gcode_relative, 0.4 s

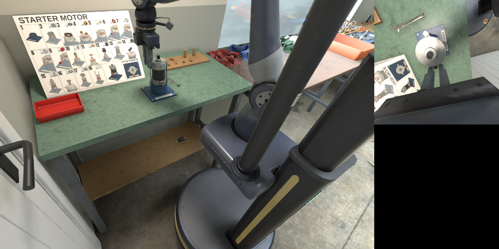R 444 258 1003, 0 0 -100, -100 -5 0, 14. Base. Camera -227 519 1353, 59 -43 -69, -51 -85 9

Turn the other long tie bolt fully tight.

G91 G1 X-3.0 Y-0.4 Z0.2 A0.2 B0.1 C19.3 S6.1
